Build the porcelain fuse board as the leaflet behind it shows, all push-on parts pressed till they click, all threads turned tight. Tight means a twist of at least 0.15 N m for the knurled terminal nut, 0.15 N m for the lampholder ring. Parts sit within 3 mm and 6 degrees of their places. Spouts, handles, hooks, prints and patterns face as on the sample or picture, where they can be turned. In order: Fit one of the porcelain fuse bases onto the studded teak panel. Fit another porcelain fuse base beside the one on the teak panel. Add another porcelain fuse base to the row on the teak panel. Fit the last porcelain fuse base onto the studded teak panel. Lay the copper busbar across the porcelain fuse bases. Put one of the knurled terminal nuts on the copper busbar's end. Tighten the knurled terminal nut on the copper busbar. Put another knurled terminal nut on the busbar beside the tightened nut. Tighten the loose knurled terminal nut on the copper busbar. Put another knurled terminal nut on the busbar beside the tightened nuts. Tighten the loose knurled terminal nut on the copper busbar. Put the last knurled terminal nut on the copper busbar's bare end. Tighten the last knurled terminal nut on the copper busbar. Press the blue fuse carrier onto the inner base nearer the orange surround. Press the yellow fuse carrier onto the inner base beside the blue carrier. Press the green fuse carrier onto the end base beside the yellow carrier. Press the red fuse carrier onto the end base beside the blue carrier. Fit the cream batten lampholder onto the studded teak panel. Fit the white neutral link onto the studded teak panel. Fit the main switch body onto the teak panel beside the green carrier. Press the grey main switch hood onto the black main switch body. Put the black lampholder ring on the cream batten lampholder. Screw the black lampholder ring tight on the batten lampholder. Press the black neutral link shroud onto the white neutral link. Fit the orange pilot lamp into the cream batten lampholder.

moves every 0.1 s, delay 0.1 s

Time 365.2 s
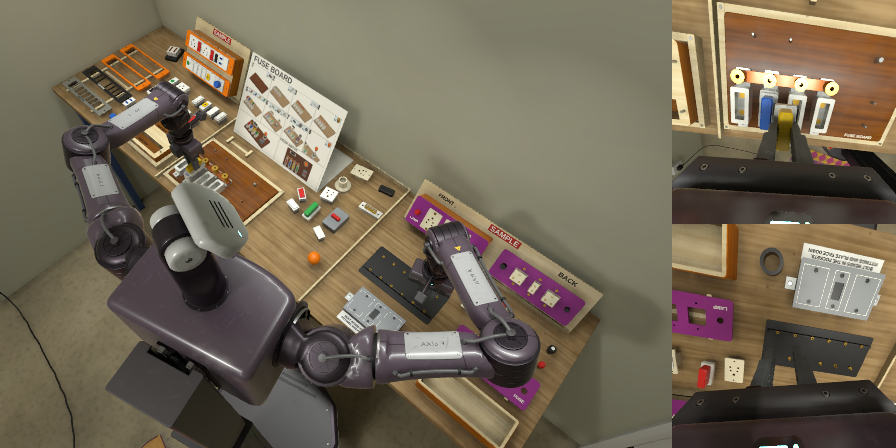C558 R561787376499600500411500545024e571691308 L389794491500600500575500434017e360701427

L502513499
hold
hold
hold
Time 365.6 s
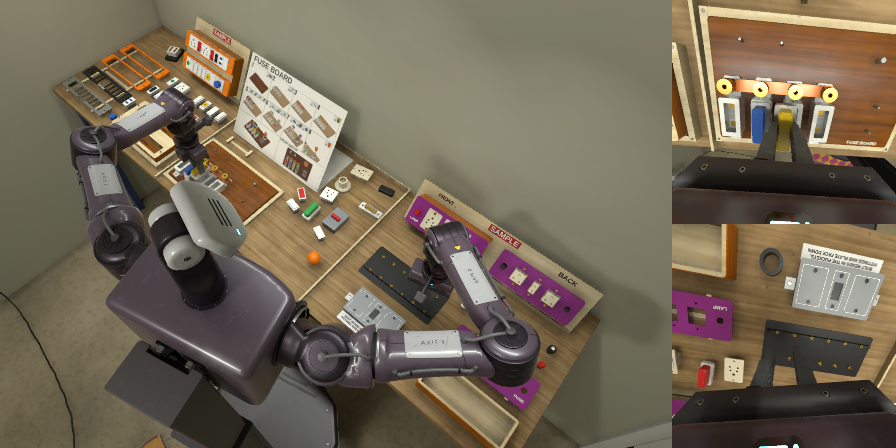C558 R561787376500600500411500545024e571691308 L389798491500600500574499433017e361702427

hold
hold
L501499496
L502500493
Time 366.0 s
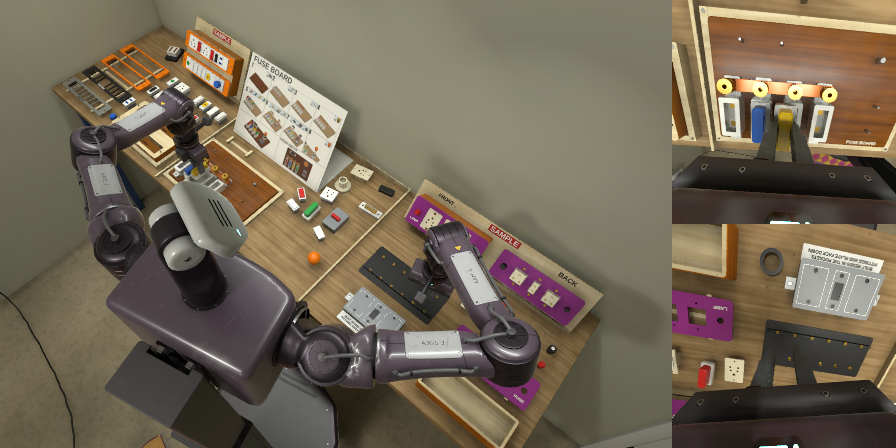C558 R561787376500600500411500545024e571691308 L389798491500600500574499433017e361702427

L503500491501499501500
L503500491
L502503495500500500500
L501505498
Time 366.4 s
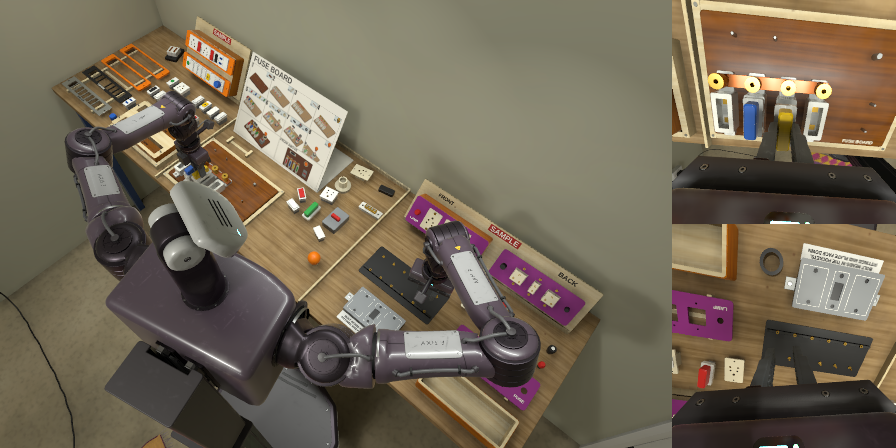C558 R561787376500600500411500545024e571691308 L391798488500600500574501433017e359702426

L500504499
hold
hold
hold
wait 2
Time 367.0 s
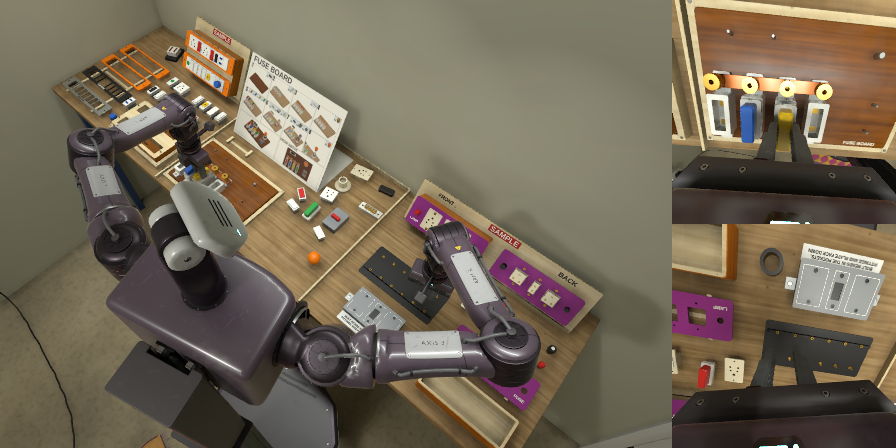C558 R561787376500600500411500545024e571691308 L391800488500600500574500433017e360703426

L499498499
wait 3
L499504499
L499508499
L499511498
L499513497
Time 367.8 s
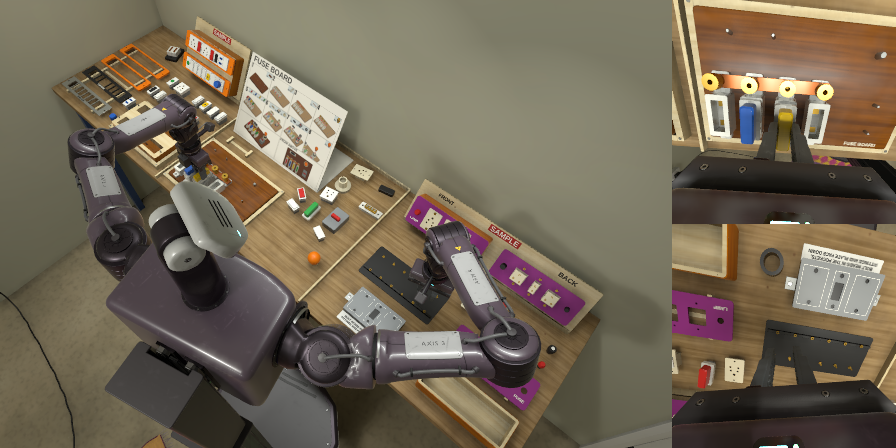C558 R561787376500600500411500545024e571690308 L391801488500600500574500433017e360703427

L499515496
L499517495
hold
L498514495
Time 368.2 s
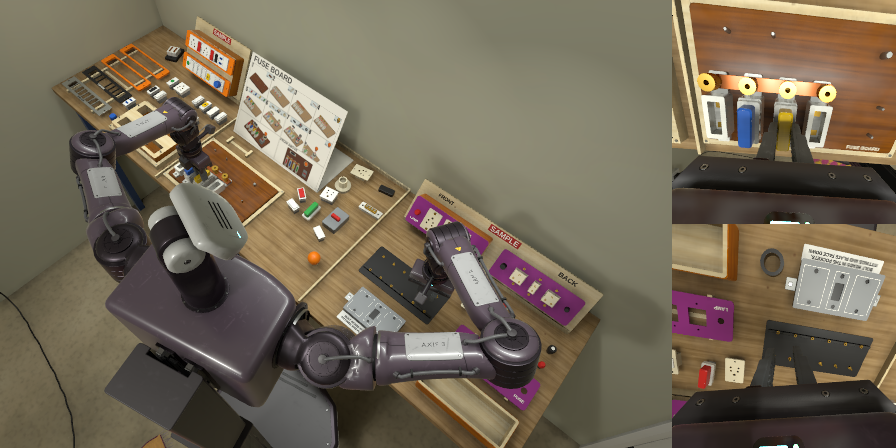C558 R561787375499600500411499545024e571690308 L391803488500600501575501433017e361704427

L498507497
L498500499
L499498499
L499498499
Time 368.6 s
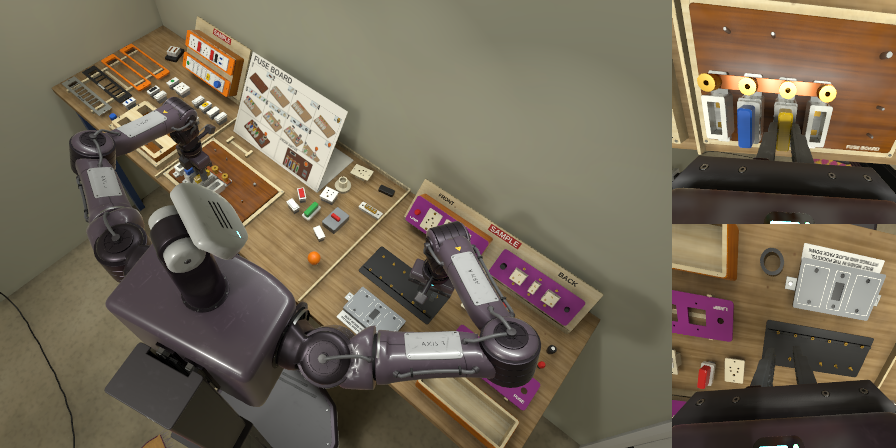C558 R561787376499600500411500545024e571691308 L391803488500600500574500433017e360704427

hold
hold
hold
L499497499
hold
